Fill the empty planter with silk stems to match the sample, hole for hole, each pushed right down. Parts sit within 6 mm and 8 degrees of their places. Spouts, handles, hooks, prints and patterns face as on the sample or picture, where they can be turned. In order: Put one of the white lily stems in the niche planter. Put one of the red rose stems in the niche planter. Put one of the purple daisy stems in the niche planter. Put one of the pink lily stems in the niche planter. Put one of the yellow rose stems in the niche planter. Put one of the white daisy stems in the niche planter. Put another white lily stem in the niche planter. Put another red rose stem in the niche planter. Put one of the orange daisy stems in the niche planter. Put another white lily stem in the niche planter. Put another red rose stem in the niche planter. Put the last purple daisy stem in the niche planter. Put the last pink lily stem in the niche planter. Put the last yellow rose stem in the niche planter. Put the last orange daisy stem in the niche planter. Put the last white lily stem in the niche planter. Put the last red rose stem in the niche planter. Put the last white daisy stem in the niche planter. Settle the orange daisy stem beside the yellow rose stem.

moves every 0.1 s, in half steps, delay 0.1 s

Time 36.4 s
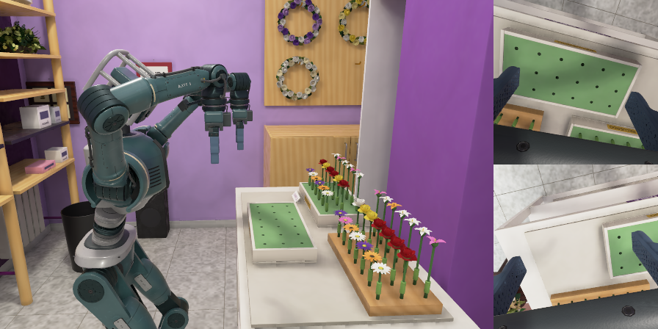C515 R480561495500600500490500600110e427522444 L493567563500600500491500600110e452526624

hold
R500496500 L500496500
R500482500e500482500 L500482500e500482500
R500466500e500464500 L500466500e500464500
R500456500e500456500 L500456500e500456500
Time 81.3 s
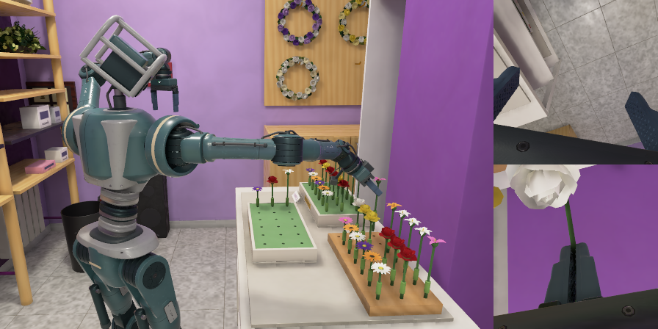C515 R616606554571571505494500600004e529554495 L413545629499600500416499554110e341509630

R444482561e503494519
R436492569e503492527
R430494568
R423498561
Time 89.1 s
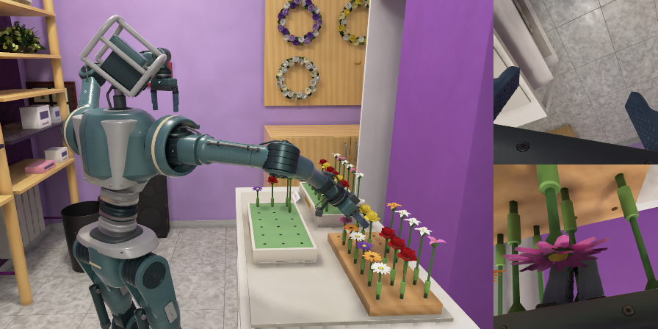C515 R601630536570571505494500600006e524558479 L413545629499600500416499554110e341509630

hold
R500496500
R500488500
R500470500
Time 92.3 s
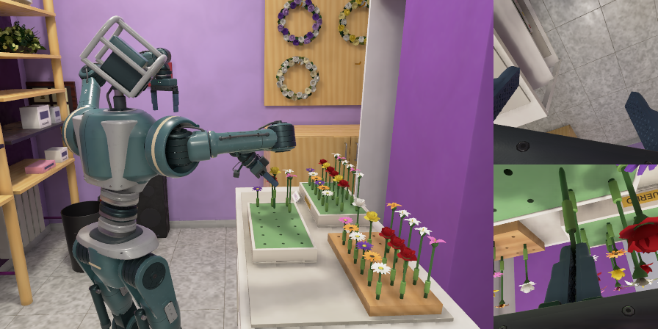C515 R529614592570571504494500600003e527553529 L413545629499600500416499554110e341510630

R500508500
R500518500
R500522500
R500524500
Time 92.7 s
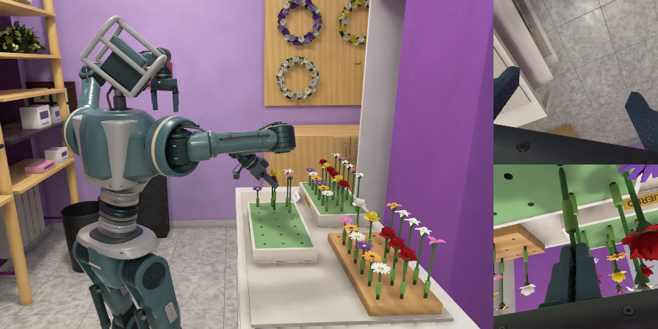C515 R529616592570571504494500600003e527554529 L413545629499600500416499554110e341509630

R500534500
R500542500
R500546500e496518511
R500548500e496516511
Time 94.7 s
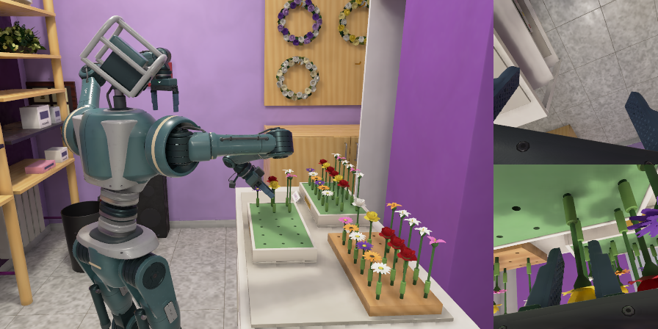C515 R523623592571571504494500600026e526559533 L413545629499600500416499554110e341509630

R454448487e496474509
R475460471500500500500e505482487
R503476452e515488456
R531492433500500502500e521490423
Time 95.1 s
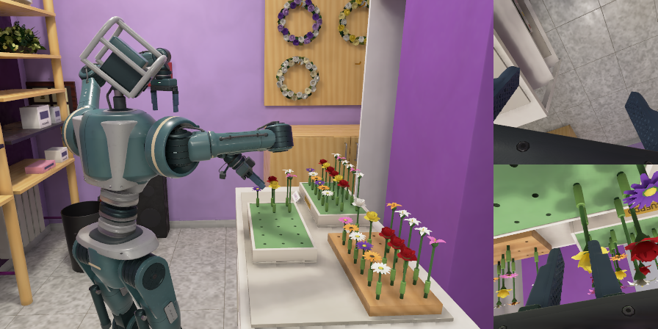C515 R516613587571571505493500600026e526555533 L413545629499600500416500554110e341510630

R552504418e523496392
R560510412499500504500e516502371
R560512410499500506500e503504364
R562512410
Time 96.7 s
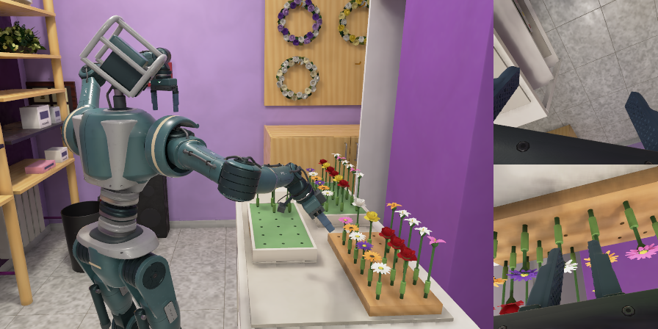C515 R568622510561579504494500600026e499561446 L413545629499600500416499554110e341509630

R552542471
R547552487
R545556498
R542552504
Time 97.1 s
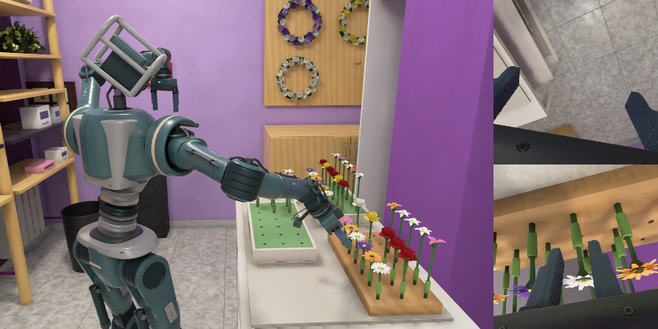C515 R579632505561579504494500600026e500562447 L413545629499600500416499554110e341509630

R534544502
R524530501
R514518501
R506508501
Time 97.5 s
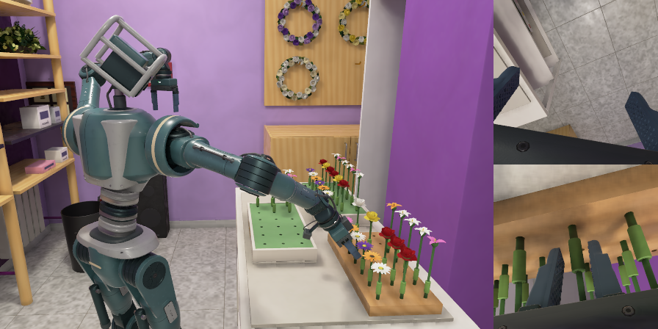C515 R586641505561579504494500600026e508561454 L413545629499600500416499554110e341509630

hold
hold
R500500500500500500474
hold
hold
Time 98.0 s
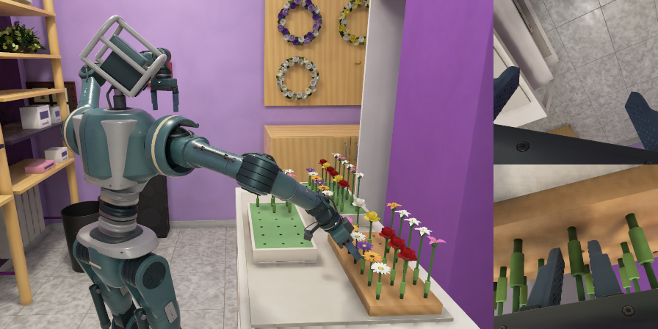C515 R587641505562579504494500600022e509561455 L413545629499600500416499554110e341509630

hold
hold
hold
R500498500
R500490500
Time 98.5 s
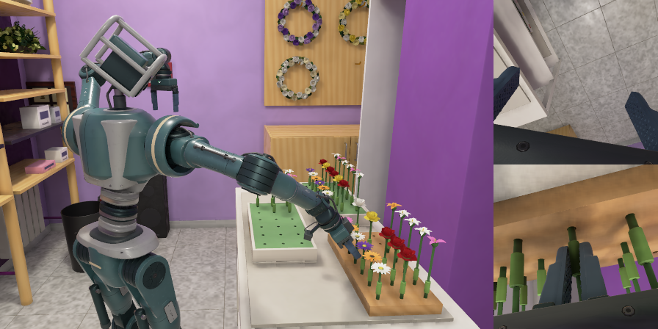C515 R587641505562579504494500600010e509561455 L413545629499600500416499554110e341509630

R498478500
R498458500
R498442502
R488436510
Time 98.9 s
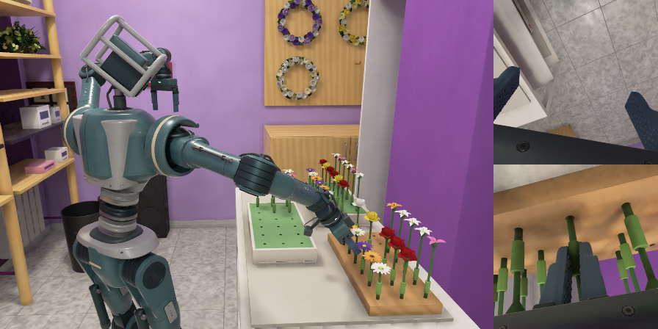C515 R586636505562579504494500600010e507561453 L413545629499600500416499554110e341509630

R474440519
R454454536
R436472549
R424488557e504502503
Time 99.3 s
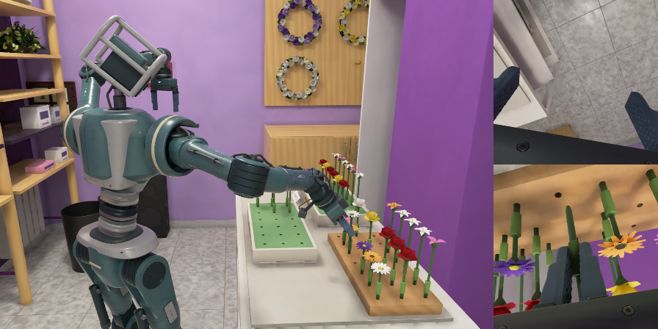C515 R580623510562579504494500600010e504561450 L413545629499600500416499554110e341509630

R419496562e512508512
R418498566
R419498570
R425500573
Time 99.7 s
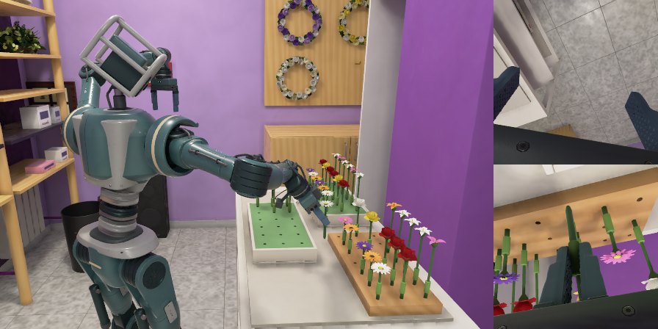C515 R563621523562579504494500600010e506561452 L413545629499600500416499554110e341509630

R430500578
R435500583500500500500
R439500586
R440500590
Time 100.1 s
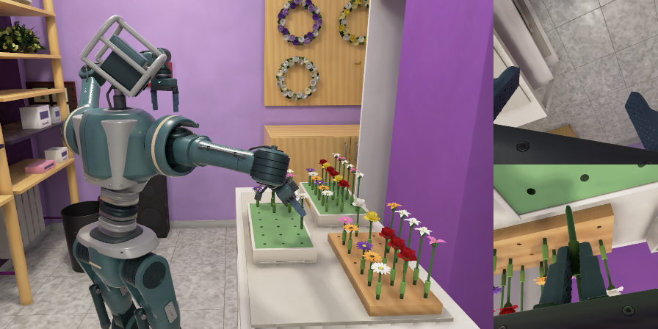C515 R547621541562579504494500600010e518558467 L413545629499600500416499554110e341509630

R440498588
R440498588e535486625 Le500502500
R440498590e527484627
R442498591502498500500e511490624
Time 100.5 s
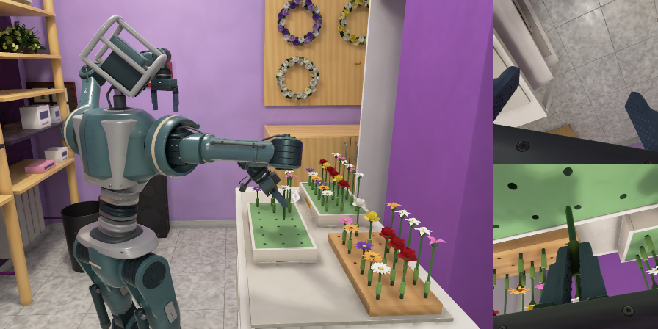C515 R533621560561579503494501600010e529556494 L413545629499600500416499554110e341509630

R440500588e499498622
R441500586e490502616
R443504583500500500500e481506612
R455510567e479508588
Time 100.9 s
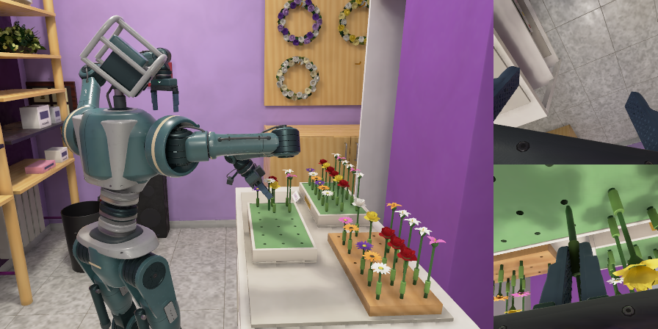C515 R520621580561579504494500600010e529555521 L413545629499600500416499554110e341509630

R467514547
R481514527
R494512511
R499506504
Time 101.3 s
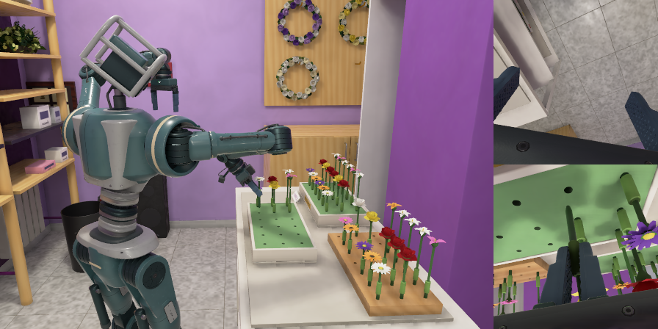C515 R512624591561579503494500600010e525557536 L413545629499600500416499554110e341509630

hold
hold
R500510500
R502520498
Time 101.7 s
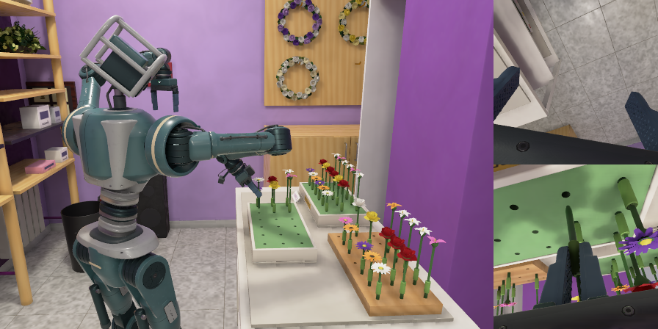C515 R512624592561579504494500600010e525558536 L413545629499600500416499554110e341509630

R502524498
R500526500
R498534502
R500544500
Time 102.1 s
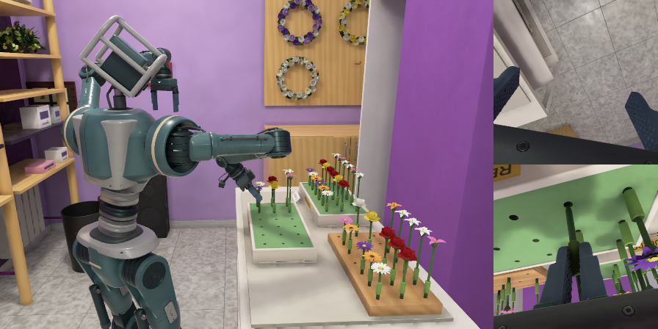C515 R513629591561579504494500600010e525560537 L413545629499600500416499554110e341509630

R502548500e494520509
R502548500e494518509
R502540500e497516504
R500530498
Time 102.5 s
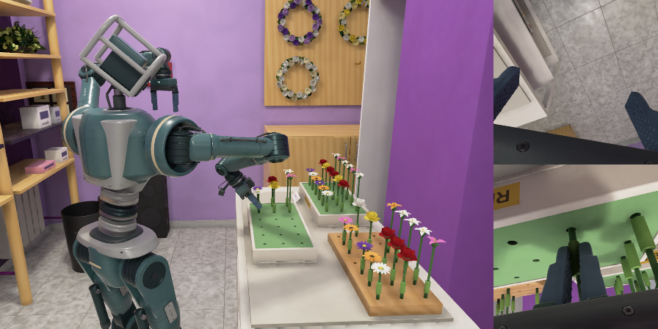C515 R512638592562579503494500600010e524564539 L413545629500600500416499554110e341509630

R500518498
hold
hold
R502510498499500504512
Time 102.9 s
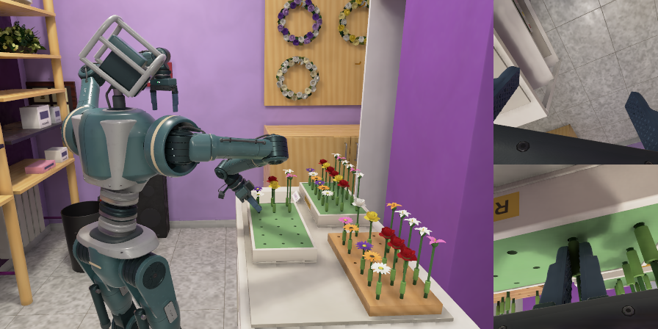C515 R512640592563578504494500600010e523566539 L413545628500600500416500554110e341509630

R502502498
R504496501
hold
R498496500
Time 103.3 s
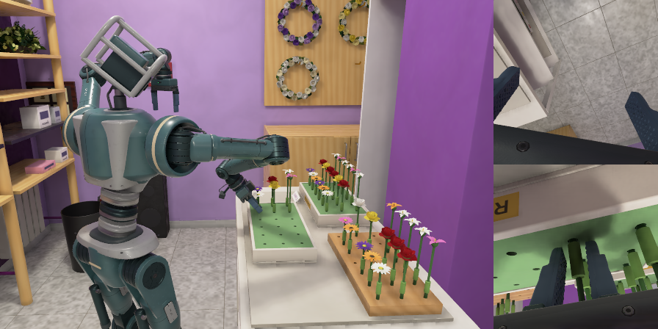C515 R513640591562579503494500600022e524566538 L413545629499600500416499554110e341509630

R498496502
R494492501
R486482499
R474466497
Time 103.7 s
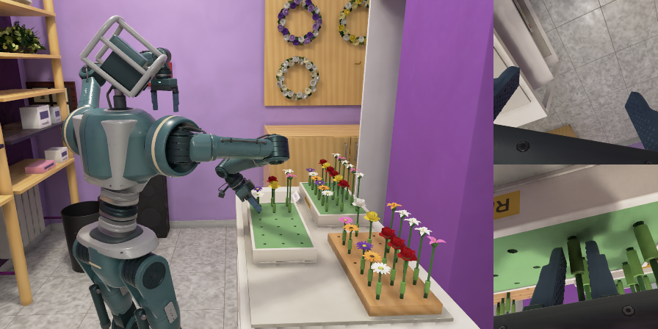C515 R512639592561579504494500600022e524565539 L413545629499600500416499554110e341509630

R462452497
R456442494e495472517
R461438491
R483444481
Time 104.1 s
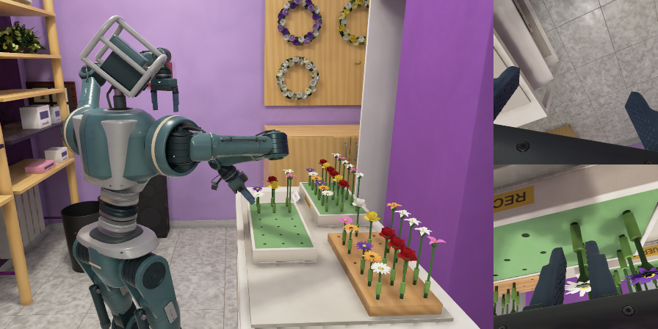C515 R504629591561579504494500600022e523561541 L413545629499600500416499554110e341509630

R510454467
R544464451
R568476442
R579482436500500498500e525484389
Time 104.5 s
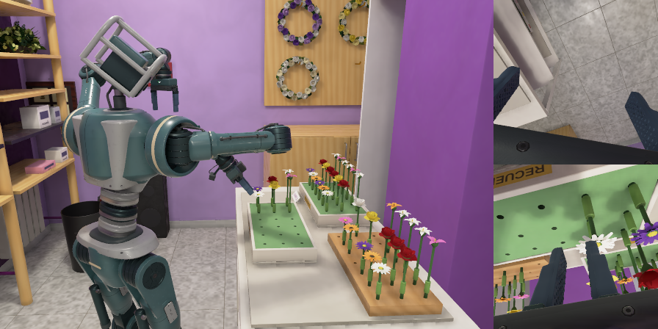C515 R506618584561579504494500600022e526556533 L413545629499600500416500554110e341509630

R582486434e516486383
R580488434499500496500e508492381
R582488432e496498383
R584486435499500496500
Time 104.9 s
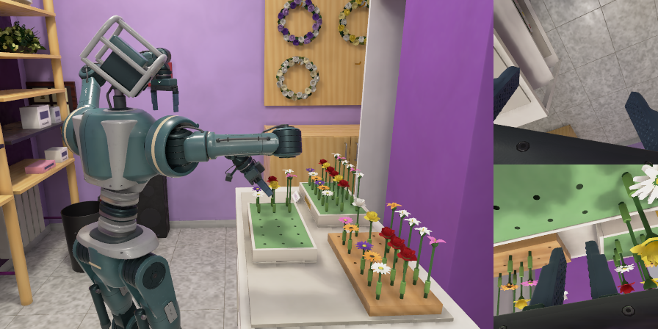C515 R524615569563578504493500600022e530553507 L413545629500600500416500554110e341509630

R584486435501500496500
R582488434501502496500
R582488434499502494500
R582486434
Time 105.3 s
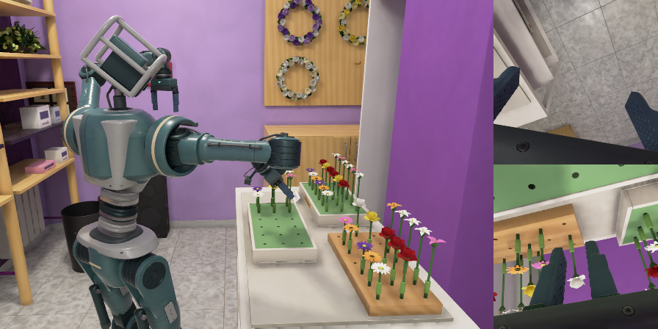C515 R542612555565576504494500600022e526555482 L413545629499600500416500554110e341509630

R582486434501500496500
R582488434501500496500
R582488434499500496500
R582486434499500496500e464518456
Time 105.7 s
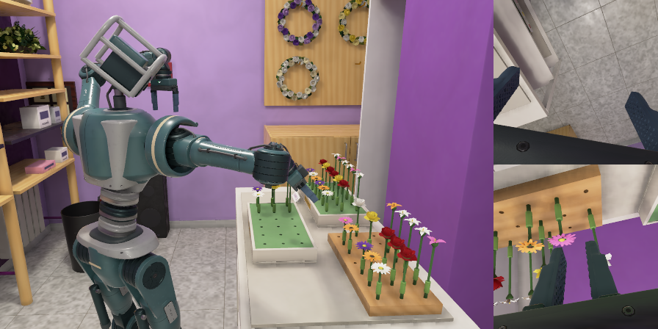C515 R560609540567574504494500600022e516559464 L413545629500600500416500554110e341509630

R581486436501500494500
R581488436
R582488434
R582488434500500498500
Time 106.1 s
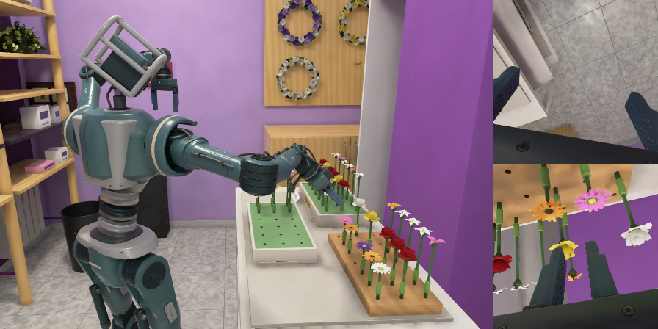C515 R579606526570572505494500600022e509562455 L413545629500600500416499554110e341509630

R582488434
R578494442e502504502
R572504453e512504512
R565518470
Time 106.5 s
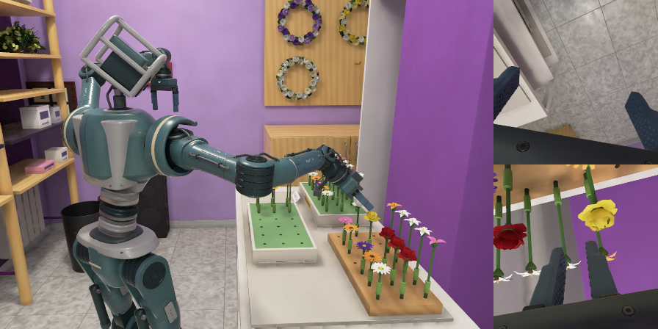C515 R597604511570571505494500600022e508562454 L413545629500600500416499554110e341509630

R560530483
R556542494
R551548502
R544548506
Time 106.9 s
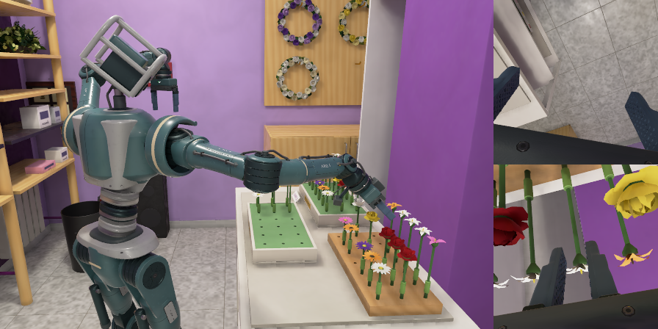C515 R611610506570571505494499600022e513560459 L413545629500600500416499554110e341509630

R538540505
R526528503
R514516503498500500500
R506506501
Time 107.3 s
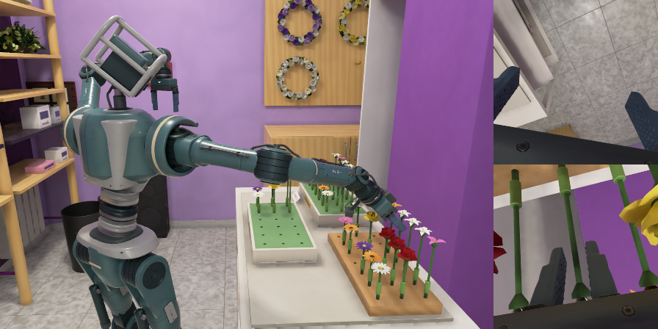C515 R619619507570571505494500600022e519558468 L413545629499600500416499554110e341509630

hold
hold
R500500500500500500478
hold
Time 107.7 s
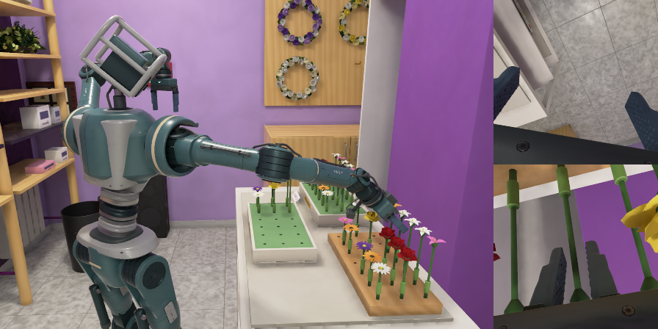C515 R620619507571571504494500600022e520558469 L413545629499600500416499554110e341509630

hold
hold
hold
hold
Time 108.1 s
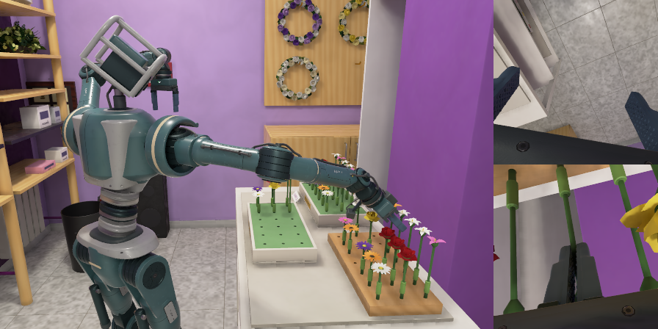C515 R620619507571571504494500600004e520558469 L413545629499600500416499554110e341509630

hold
R500492500500500500500
R498478500
R498458500
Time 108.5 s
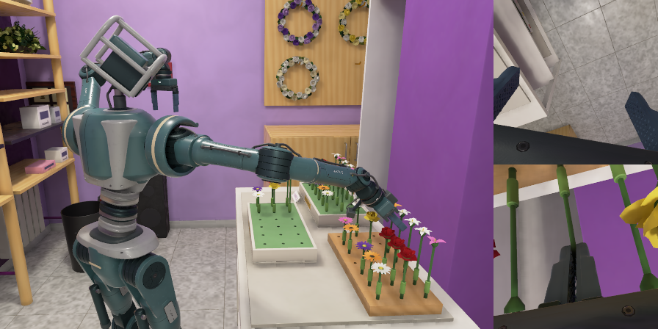C515 R620618507571571504494500600004e519558469 L413545629499600500416499554110e341509630

R496442501
R484436501
R467442504
R442460505
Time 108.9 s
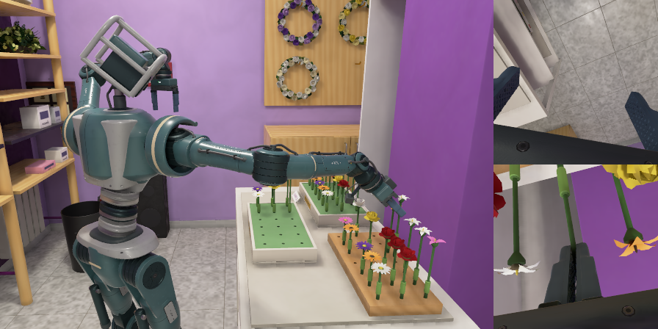C515 R617606507571571504494500600004e517559465 L413545629499600500416499554110e341509630

R417478507e462524454
R402490510
R396496513
R394498512
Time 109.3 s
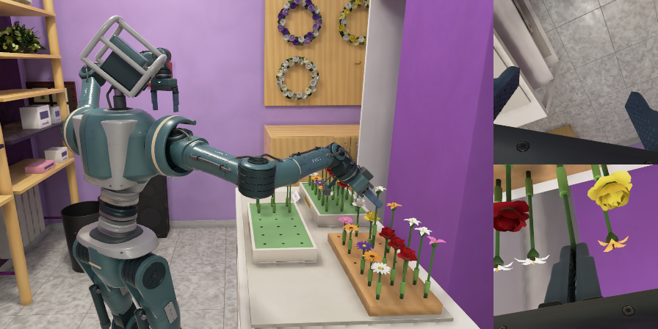C515 R598601509571570504494500600004e509563455 L413545629499600500416499554110e341509630

R397500517e461514468
R407502531e479510484
R419502550e500502500
R436500571e527492519
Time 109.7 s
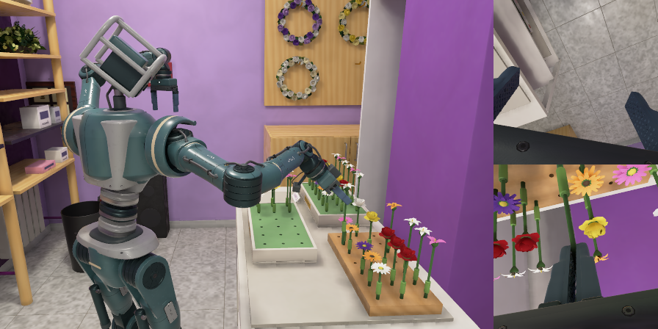C515 R577600515571570504494500600004e501565448 L413545629499600500416499554110e341509630

R446500590e551484542
R451500597500500500500
R455498597
R455500599
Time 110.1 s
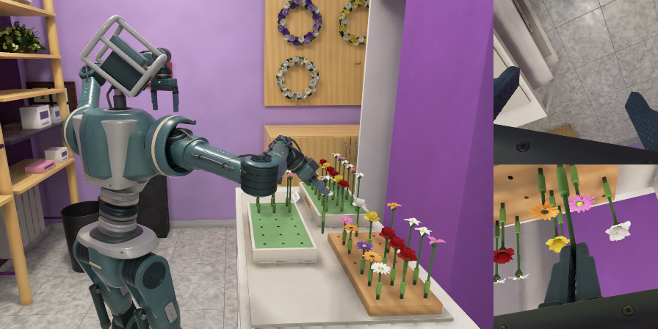C515 R565600534571570504494500600004e510562456 L413545629499600500416499554110e341509630

R457498600
R457498600
R457498600
R455498597
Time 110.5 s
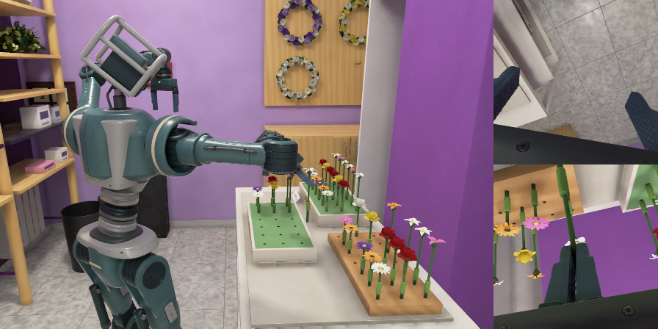C515 R555600556571571504494500600004e524555477 L413545629499600500416499554110e341509630

R458502592e525472605
R465508575502498500500 Le499496496
R476510552
R487514528
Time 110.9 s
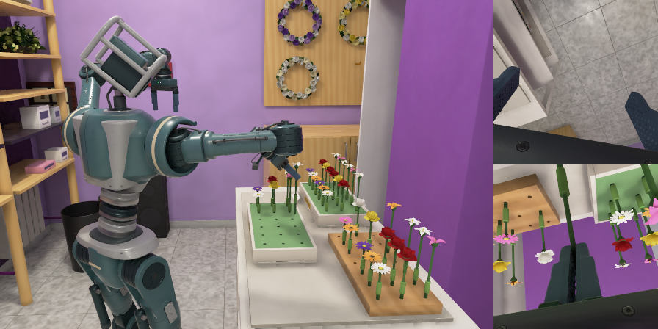C515 R547601574570571505494500600004e529549500 L413545629499600500416500554110e341509629

R496514511
R499508504
hold
hold
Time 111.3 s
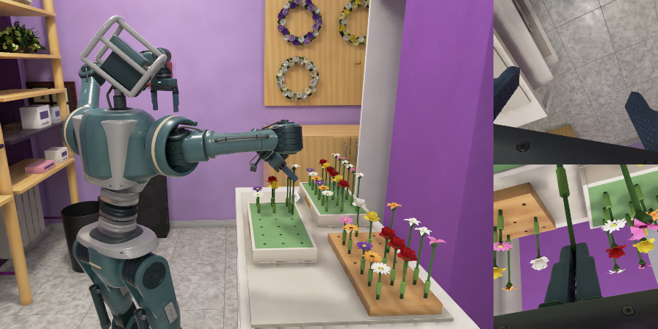C515 R546603577570571505493500600004e530549505 L413545629499600500416499554110e341509629

R500508500
R500516502
R500522502
R500524500
R500534500
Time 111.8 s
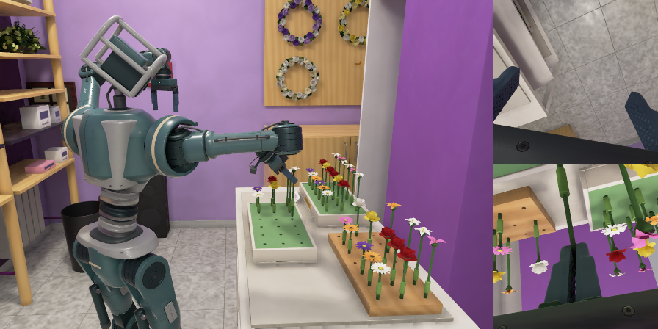C515 R546606577570571505493500600004e530550505 L413545629499600500416499554110e341509629

R500542500
R500546498
R502548498500500500500
R502540500
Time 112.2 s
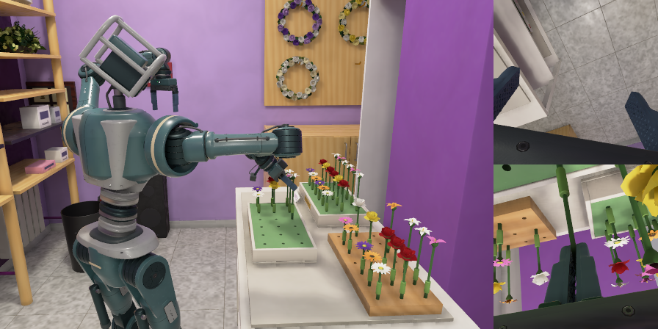C515 R545613577571571505493500600004e530553507 L413545629500600500416500554110e341509629

R502530500
R500520498
hold
hold
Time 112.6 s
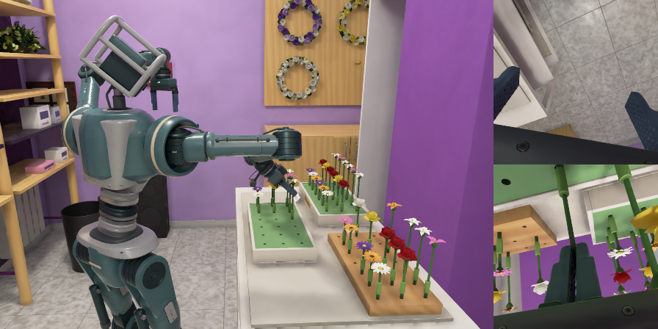C515 R545618577571570505494499600004e530555508 L413545629500600500416500554110e341509629

hold
R502508498497500504518
R502502498
R502500498
